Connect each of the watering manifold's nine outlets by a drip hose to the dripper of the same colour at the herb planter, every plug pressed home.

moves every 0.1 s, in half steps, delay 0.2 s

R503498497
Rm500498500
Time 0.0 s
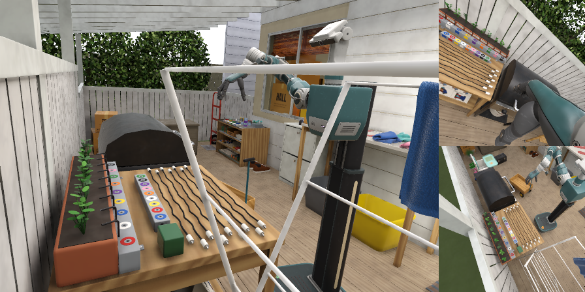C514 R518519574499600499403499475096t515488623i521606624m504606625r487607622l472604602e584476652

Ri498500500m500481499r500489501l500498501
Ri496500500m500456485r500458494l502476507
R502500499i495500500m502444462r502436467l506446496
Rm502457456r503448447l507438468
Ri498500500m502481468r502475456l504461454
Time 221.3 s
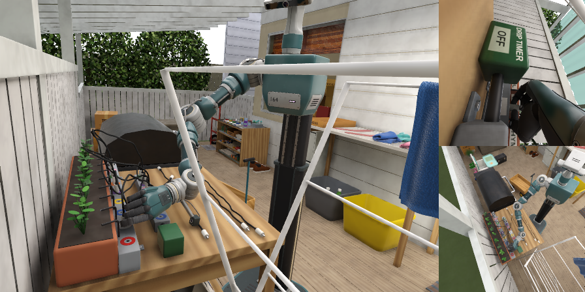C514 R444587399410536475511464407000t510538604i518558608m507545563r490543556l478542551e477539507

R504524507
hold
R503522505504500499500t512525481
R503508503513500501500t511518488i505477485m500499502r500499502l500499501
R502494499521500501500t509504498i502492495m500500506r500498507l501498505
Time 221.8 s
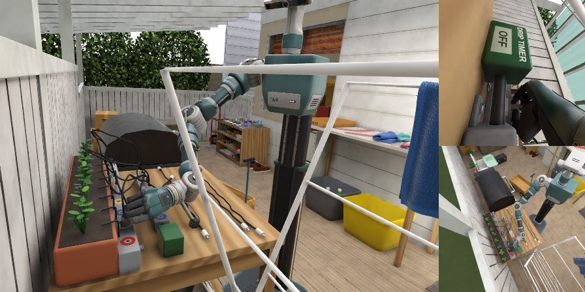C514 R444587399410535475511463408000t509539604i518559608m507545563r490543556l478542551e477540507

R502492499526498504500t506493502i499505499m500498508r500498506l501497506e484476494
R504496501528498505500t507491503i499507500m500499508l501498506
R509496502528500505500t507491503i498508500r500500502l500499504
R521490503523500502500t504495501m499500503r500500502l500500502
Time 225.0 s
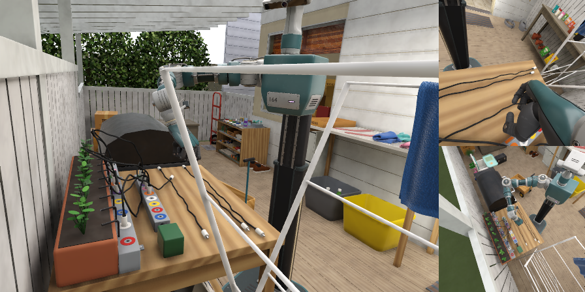C514 R475570476486597519590520462010t517529607i518565607m507543574r490540566l478539560e450499551

R503520576525480479500
R497526577525482479500
R487538576525482479500
R476550573524482479500
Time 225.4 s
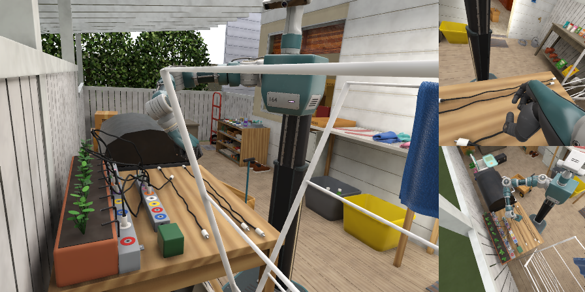C514 R475574492497594535597511478010t517529607i518565607m507543574r490540566l478539560e451502554

R461562564520484482500e503524487
R450568552515488488500
R440562532
R437550512
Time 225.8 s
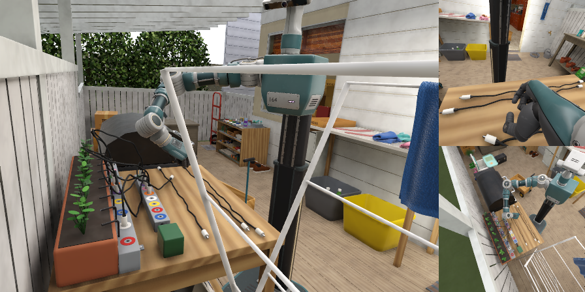C514 R467586507505588548599500490010t517529607i518565607m507543574r490540566l478539560e452507552

R443530494
R457516484
R478506487
R495500495500498500500
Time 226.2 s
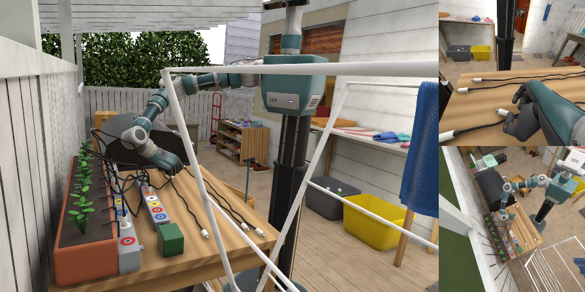C514 R455594507505587549600500490010t517529607i518565607m507543574r490540566l478539560e453512546

hold
hold
R506506507501500502500
R510514514
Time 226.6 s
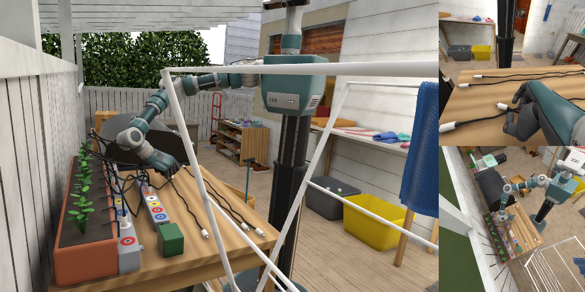C514 R454594506505587549600499491010t517529607i518565607m507543574r490540566l478539560e453512545

R514520521502498501500
R515524525502496501500
R513528519502496499500
R510528514502496499500e503510489
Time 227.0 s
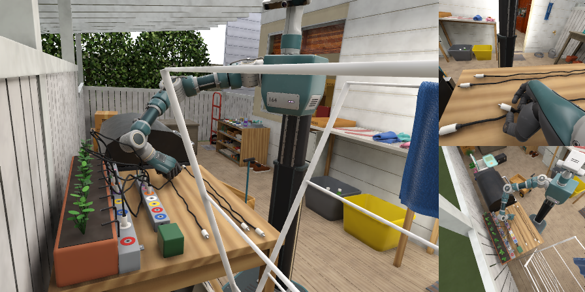C514 R455598510503586550600501493010t517529607i518565607m507543574r490540566l478539560e453514547

R506524507
R503518503502498501500
hold
hold
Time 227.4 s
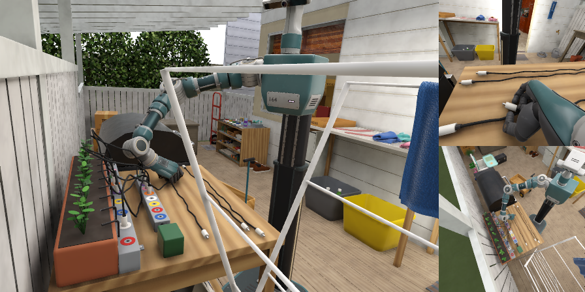C514 R456603512502586552600501494010t519529606i518565607m507543574r490540566l478539560e454515545

R503508503t498499501i500498500r500500501
Ri500495500
R505508503500500500500
Rt498500501i500499500
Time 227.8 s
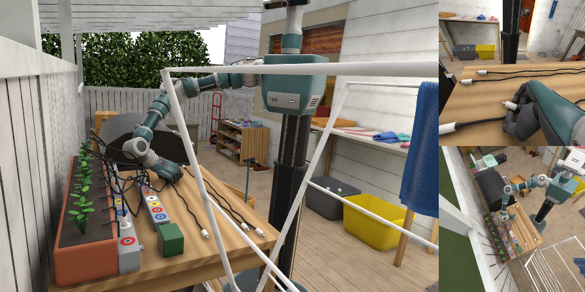C514 R456603512502586552600501495009t519529605i518563608m507543574r490540566l478539560e454515545

Rt499505499i501496498m500500499r500500499l501500499
Rt499510497i501492495m500500497r500500497l501500497
Rt500514495i503488493m500500497
Rt499514495i502490495m500500497r500500497
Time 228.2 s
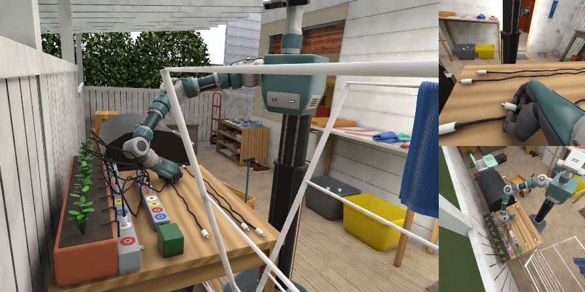C514 R456603512502586551600501495005t520531605i518559606m507543572r490541565l479539559e454515545

Rm500500497r500500497l501500497
Rt499513495i501491496m500500497
Rt499513495i502490495m500500497r500500497
Rt499513495i502489495m500500497r500500497l500500498
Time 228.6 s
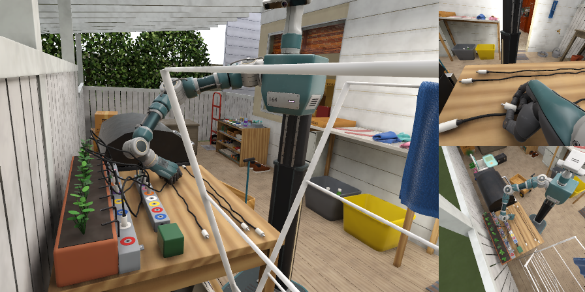C514 R456603512502586551600501495002t520534605i519558606m507543568r490540561l479539555e454515545

Rt499513494i501488494m500500497l500500498
hold
Rt499514494m500501498r500501498l500501498
hold
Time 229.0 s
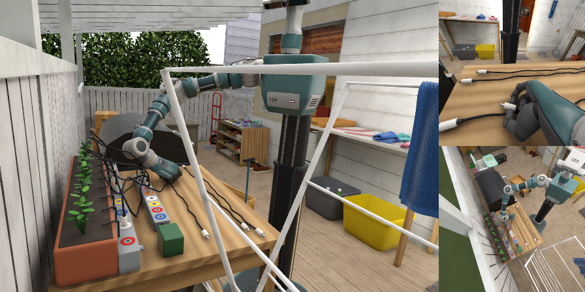C514 R456603512502586551600501495002t521534605i523558607m507543565r490540559l479539553e454515545

hold
Rm500501499r499501499l500501499
hold
hold
Rr500501499l500501500
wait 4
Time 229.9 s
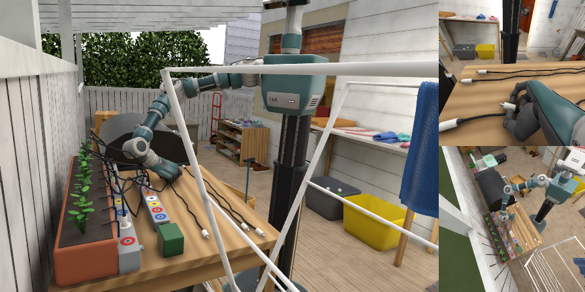C514 R456603512502586551600501495002t521534605i523558608m507545563r490543556l478542551e454515545

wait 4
R509480504
R519456508
R543446514498502501500t500512494i497489494r500501499
R569448517495504505500t501508496i497493496l500500499
R568452501488512511500t501506497i498495497
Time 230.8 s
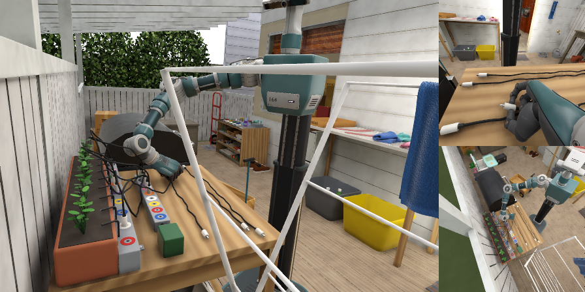C514 R458597513502586551600501495001t517535606i523557607m507545563r490543556l478542551e453511551

R554454478482518517500
R536460464479520522500t501507496i501493496e500466541
R527464460479520522500
R523466461479520522500
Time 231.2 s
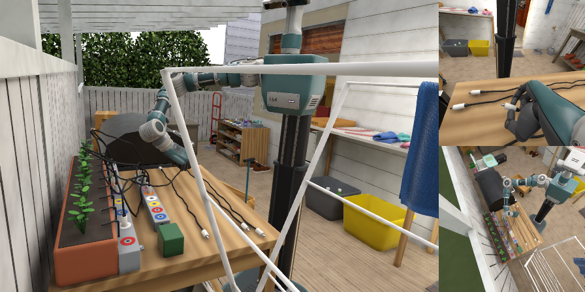C514 R471588511497590542598510485002t518535606i519558607m507545563r490543555l478542550e453505562

R521466461477522523500
R519468464477522523500
R518470464477520523500
R515472463477520523500
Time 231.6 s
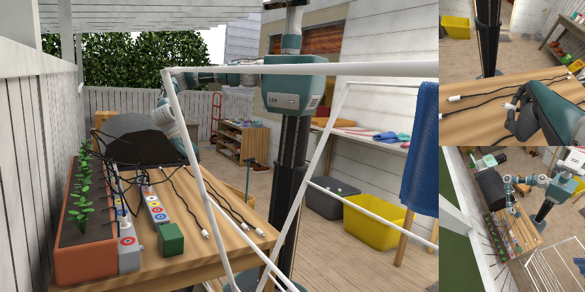C514 R474581502487595529592522468002t518535606i519558607m507545563r490543555l478542550e454500569

R514472465477520523500
R512474466477520523500
R509476464477520523500
R509476463477520523500
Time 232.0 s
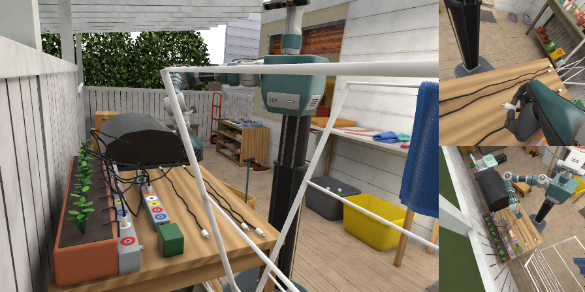C514 R476575494475595516582530451002t518535606i519558607m507545563r490543555l478542550e455498572

R506478461477520523500
R504480462477520523500
R502482462479520522500
R500484461477520523500
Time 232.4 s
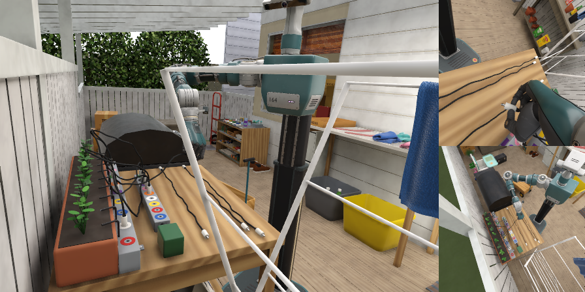C514 R477570486461592505568532434002t518535606i519558607m507545563r490543555l478542550e454498572

R498486459477520525500e494506477
R494490460477520525500
R489490459477520523500t499507497
R487494458477520523500t499508496i501492496l501500501
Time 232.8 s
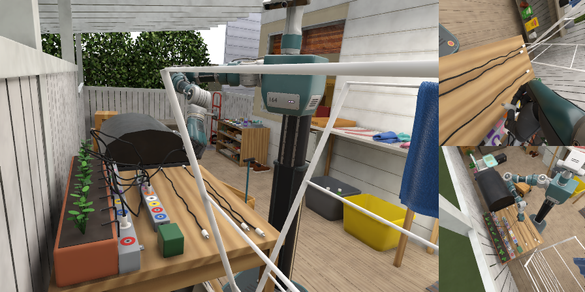C514 R475567477446584497552531420002t518535606i519558607m507545563r490543555l478542550e453500567

R485496458477520525500
R481498458477522525500t501509496i502491496
R479500458477522523500i502491495
R474502457477520525500
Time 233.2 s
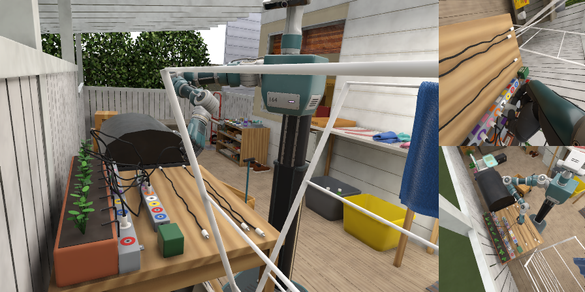C514 R471565468433574493535524409002t517535606i518558607m507545563r490543555l478542551e452506559

R474506457477520525500t501510495i502490494
R471508454477520525500
R469512452477520523500t501511494i501489494e509536454
R467520453480516520500t501510495i500490495e511532456
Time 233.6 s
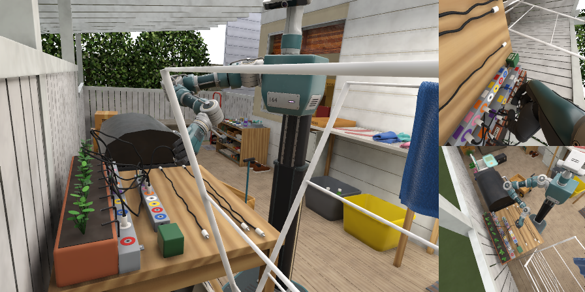C514 R465566459421560494517512402002t517535606i520558607m507545563r490543556l478542551e454515550

R468530459486512516500t501509496i500492496e513532462
R477538475490508511500t501507497e511528479
R487540491t501509496
R496526499t501506497i500494497
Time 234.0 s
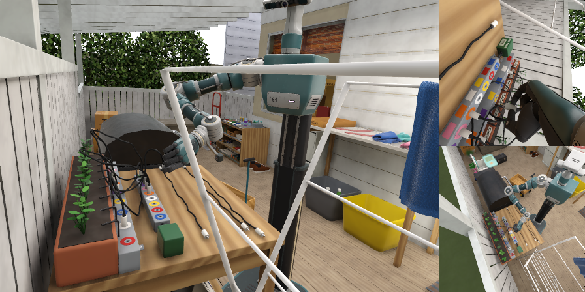C514 R457570449413549496505501400002t517535606i520558607m507545563r490543556l478542551e456522542

R501510502
hold
hold
hold
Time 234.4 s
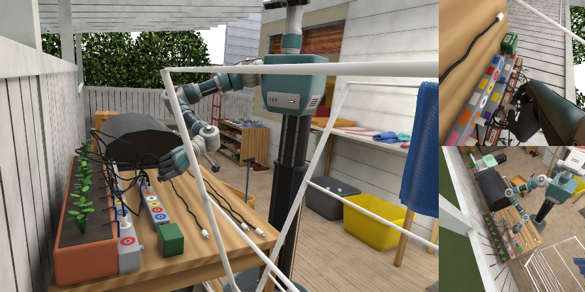C514 R456575449412548496504500400002t517534606i519558608m507545563r490543556l478542551e457523542

hold
hold
hold
hold
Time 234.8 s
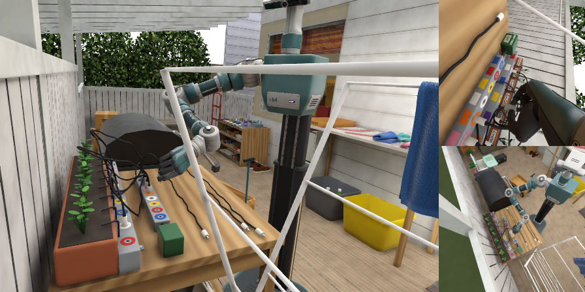C514 R456575449412548496504500400002t517534606i519558607m507545563r490543556l478542551e457523542

hold
hold
R502512499
R502526499497500503500
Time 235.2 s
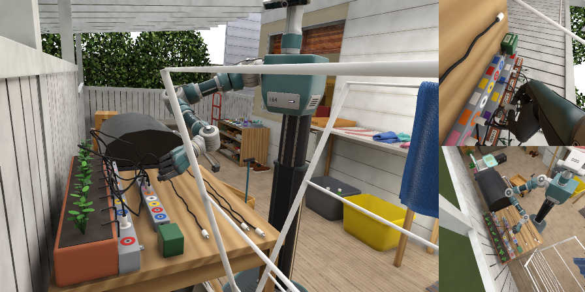C514 R456575449412548496504500400002t517534606i519558607m507545563r490543556l478542551e457523542

R502542499493500506500
R500548500493500506500
R489540499493498504500
R477526498493498504500
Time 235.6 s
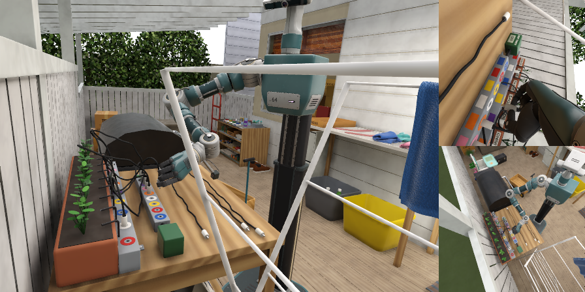C514 R455583449411545495504497400002t517534606i519558607m507545563r490543556l478542551e459528541

R473514499493500504500
R477504500e496494501
R487500499
hold
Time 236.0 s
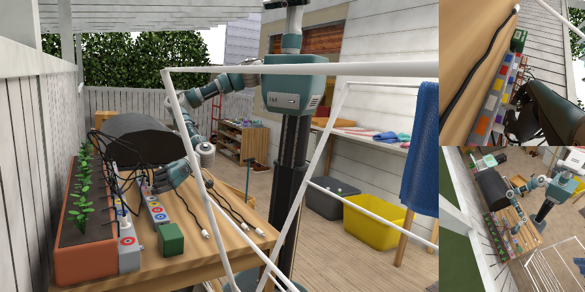C514 R450587448410543492505492400002t517534606i519558607m507545563r490543556l478542551e459529542

hold
hold
hold
hold
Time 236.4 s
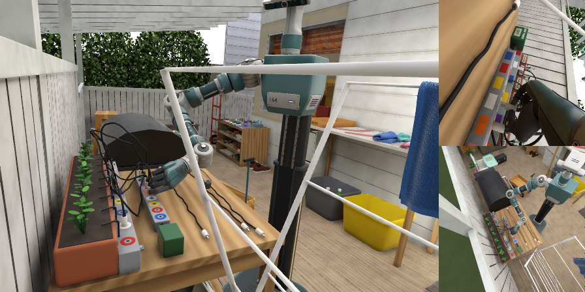C514 R449587448410543492505492400002t517534606i519558608m507545563r490543556l478542551e459528542

hold
hold
R504502499
R506504498499500502500t500507497i501492496
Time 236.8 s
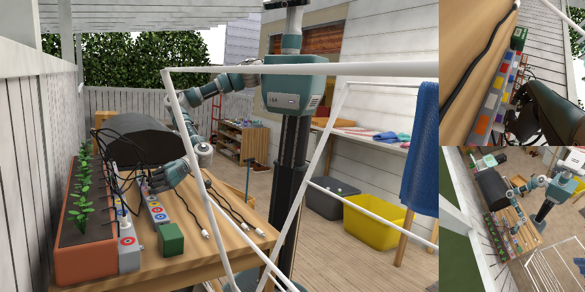C514 R449587448410543492505492400002t517534606i519558608m507545563r490543556l478542551e459528542

R506506498t500508496
R502508499
R500506500499500498500i502492495
R501506502501500496500
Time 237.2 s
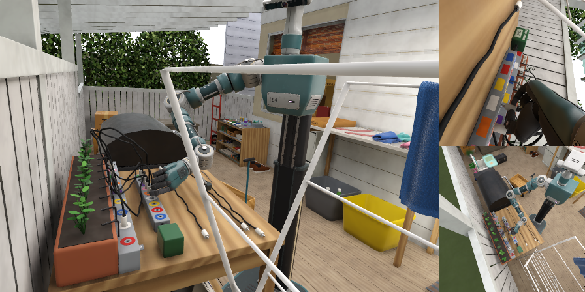C514 R450588448410542492505492400002t516534606i518558608m507545563r490543556l478542551e459529542

R503508503501500496500t502510495i502490494
R505508505501500496500t502511494i502489493
R503510505501500496500t502513493i502487492
R503510503501500496500t503515492i503485491
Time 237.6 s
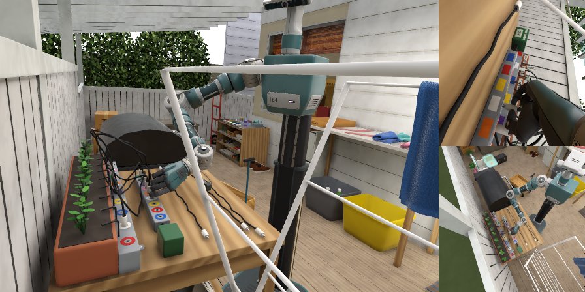C514 R450589448411545492504491400002t515535606i518558607m507545563r490543556l478542551e459529542

Rt503516491i502484489
R503506503499500498500t504517491i501483488
Rt505517491
hold
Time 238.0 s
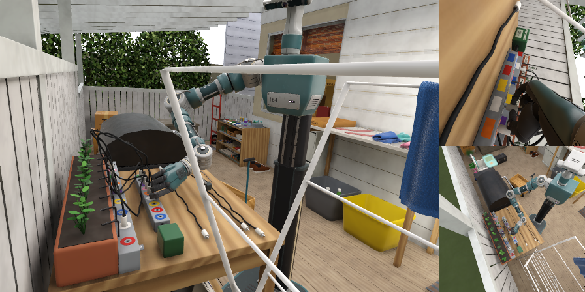C514 R450590448412547492504491401001t514535605i519558608m507545563r490543556l478542551e459529543

Rt506518490i503481487
R501508504494504500500t508526482i506475479
R502514506484508500500t508528481i506474478
R502518508479510499500t508528480i506473477
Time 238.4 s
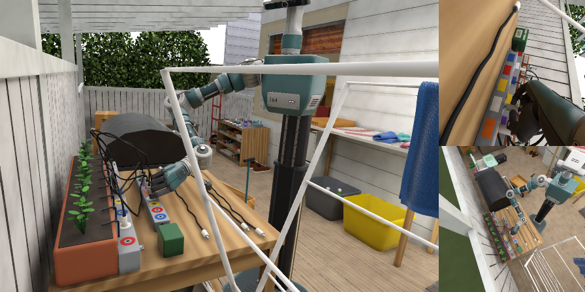C514 R450590448412547492503489401001t514535605i519558608m507545563r490543556l478542551e460530543

R503520505479508497500
R505522505483508498500
R509524502487506499500
R506526498489504499500
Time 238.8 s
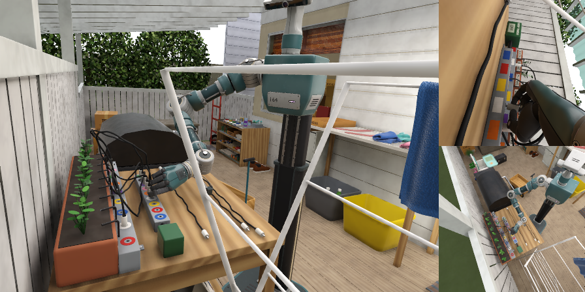C514 R449591449412546490497473404000t513537605i518559608m507545563r490543556l478542551e462534544

R503524497489504499500
R500522500489504499500
R501524504491504498500
R502524506491504498500
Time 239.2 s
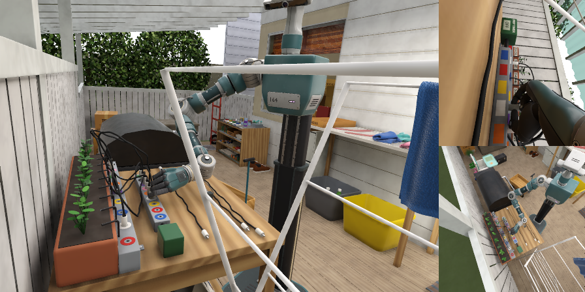C514 R449592449411545489493465407000t510538604i519559607m507545563r490544556l478542551e464537543

R503526505491506498500
R505526505494504500500
R505526505
hold
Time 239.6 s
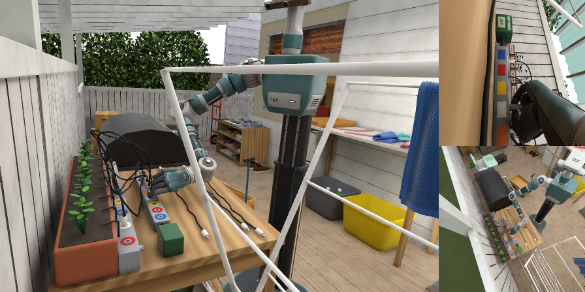C514 R449592449411544489490458410000t509539604i519559607m507545563r490544556l478542551e465539543

hold
hold
hold
R503508503513496501500t512523484i506474482m500500501r500499500e491486498
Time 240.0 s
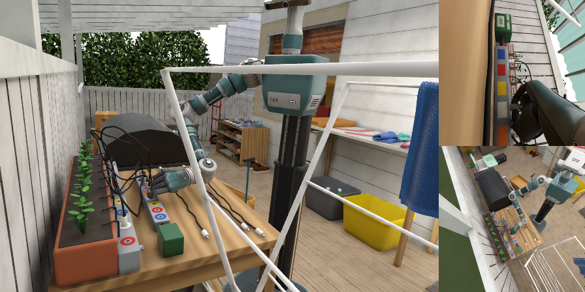C514 R449592449411544488490457410000t509539604i519559607m507545563r490544556l478542551e465539543

R502496499521492503500t510512493i503485491m500499505r500498503l500499501
R502494499526490506500t507497501i500500499m500498508r500497507l501498506
R504494499526488506500t506491503i499506501m500500506r500498508l501498505
R511494501526488506500t507491503i499507501m500500503r500499506l500499503
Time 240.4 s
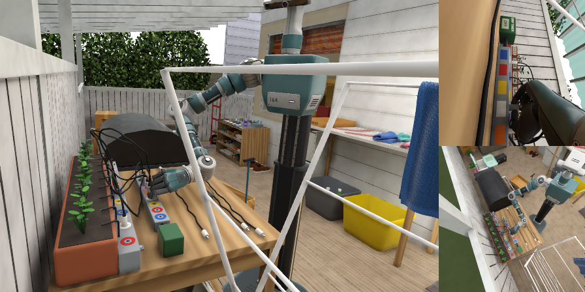C514 R449592448411544490495468405000t511537605i518558607m507544567r490542559l478540553e463536542

R518492499522490505500t506491503i499506501m500500502r500500504l500500502
R536484497513494503500t502497500i499502500m500499504l500500502
R550472493t500501499i500500499r500500501
R552454493496504493500i500499500l500500502
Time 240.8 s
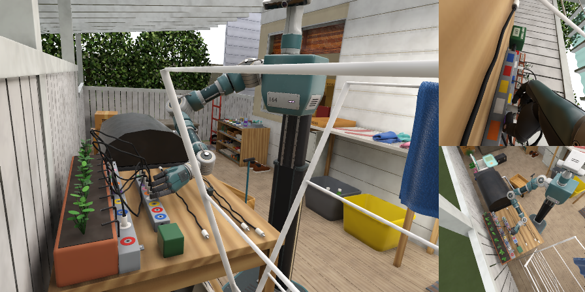C514 R453590448410543491502483401013t519527608i517566608m507543572r490541566l479539557e461533542

R544442495492510484500i500499500e496492491
R532440496488514476500e494488493
R524444496485516473500e495490497
R519452495485518473500
